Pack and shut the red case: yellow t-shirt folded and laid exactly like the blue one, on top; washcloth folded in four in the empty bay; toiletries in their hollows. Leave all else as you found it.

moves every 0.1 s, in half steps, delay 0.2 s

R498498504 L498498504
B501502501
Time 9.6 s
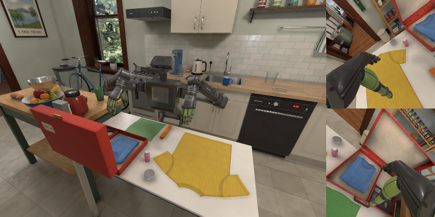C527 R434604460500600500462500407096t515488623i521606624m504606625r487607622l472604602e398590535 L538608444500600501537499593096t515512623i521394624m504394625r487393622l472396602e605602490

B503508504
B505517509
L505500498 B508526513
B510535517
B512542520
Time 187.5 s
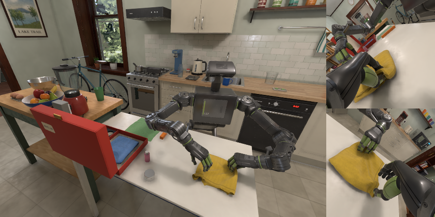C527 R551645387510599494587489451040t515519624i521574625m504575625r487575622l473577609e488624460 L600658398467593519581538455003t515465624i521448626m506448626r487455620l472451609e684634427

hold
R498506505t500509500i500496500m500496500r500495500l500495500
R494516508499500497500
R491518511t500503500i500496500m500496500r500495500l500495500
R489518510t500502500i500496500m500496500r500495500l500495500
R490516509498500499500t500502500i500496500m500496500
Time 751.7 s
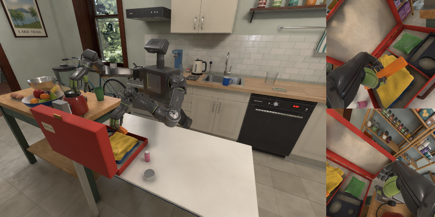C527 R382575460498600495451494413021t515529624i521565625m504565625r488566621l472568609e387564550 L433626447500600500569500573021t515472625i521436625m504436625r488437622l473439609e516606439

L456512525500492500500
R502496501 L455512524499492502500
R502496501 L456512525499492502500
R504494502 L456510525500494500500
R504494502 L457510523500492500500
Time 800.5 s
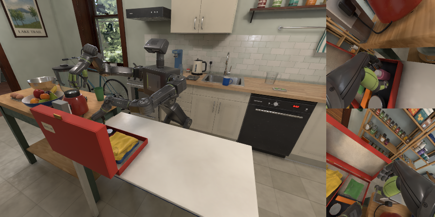C527 R383567460497600492450492414021t515529624i521565625m504565625r488566621l472568609e389561549 L384650484499600498595502531046t515484625i521423625m504422625r488422622l473421610e478598459

L503474499
L504468500e499480493
L504468500
L503458499
L502446501
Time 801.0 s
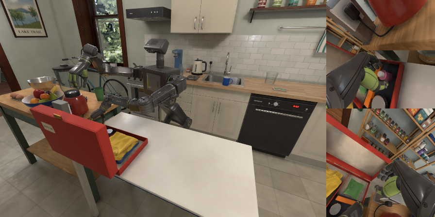C527 R383567460497600492450492414021t515529624i521565625m504565625r488566621l472568609e389561549 L385646484499600498595502531046t515484625i521423625m504422625r488422622l473421610e478595459

L503440499
L503444499
L502464501
hold
hold
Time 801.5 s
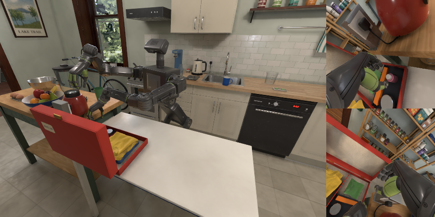C527 R383567460497600492450492414021t515529624i521565625m504565625r488566621l472568609e389561549 L384632484499600498595502531046t515484625i521423625m504422625r488422622l473421610e477589457

L503498499
L503496499
R504488500e499488502 L504488500e500486500
R504470502e499472502 L504472502e500468500
R504454502e500458500 L502454501e500456500
R504450502e501454498 L502448501e499454502
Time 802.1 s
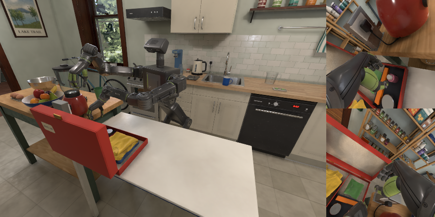C527 R383565460497600492450492414021t515529624i521565625m504565625r488566621l472568609e389560549 L385630484499600498595502531046t515484625i521423625m504422625r488422622l473421610e477587457

R503448499e501452498 L503448499e499452502
R503454499e501456498 L504456500e500456500
R504466500e500468500 L504468500e500468500
hold
hold
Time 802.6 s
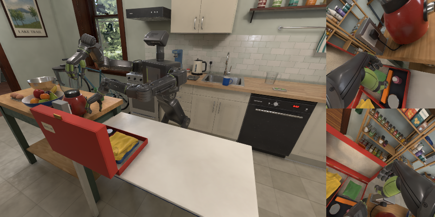C527 R383553460497600492450492414021t515529624i521565625m504565625r488566621l472568609e389547550 L384618484499600498595502531046t515484625i521423625m504422625r488422622l473421610e477574457

hold
L502494501
hold
B500500501
B500500507
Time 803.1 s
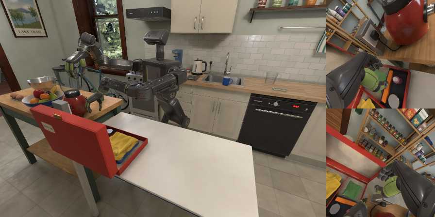C527 R383552460497600492450492414021t515529624i521565625m504565625r488566621l472568609e388545550 L384617484499600498595502531046t515484625i521423625m504422625r488422622l473421610e477573457

B500500518
B500500532
B500500545
B500500556
B500500564
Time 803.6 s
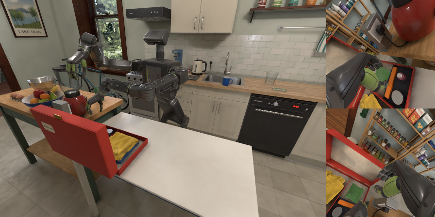C527 R390552452497600492456492410021t515529624i521565625m504565625r488566621l472568609e389545544 L389617476499600497593502538046t515484625i521423625m504422625r488422622l473421610e482572456

B500500570
B500500574
B500500575
B500500574
B500500570
